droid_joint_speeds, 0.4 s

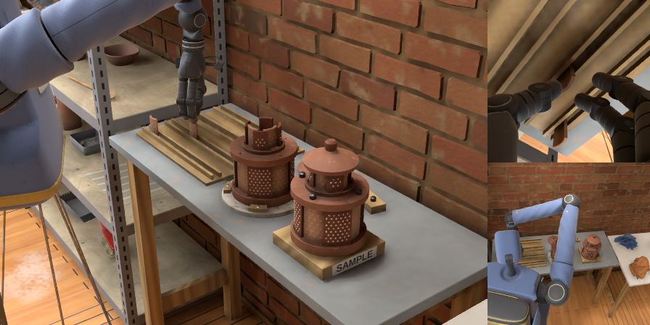R joints 116 0 -108 114 -64 20 -39, 526 194 99, -6 -2 -100, -47 -88 4, 26, tips 0 -20 177, 15 38 178, -15 18 178. Torso joints 605. Base. Camera 331 -1576 826, 16 88 -45, 98 -20 -3

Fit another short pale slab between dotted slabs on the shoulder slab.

[-0.04, -0.03, -0.06, -0.01, 0.03, -0.05, 0.02, 0.83, 0.000, 0.000, 0.000, 0.000, 0.000, 0.000, 0.000, 0.000, 0.000, -0.001, 0.000, 0.000, 0.000]
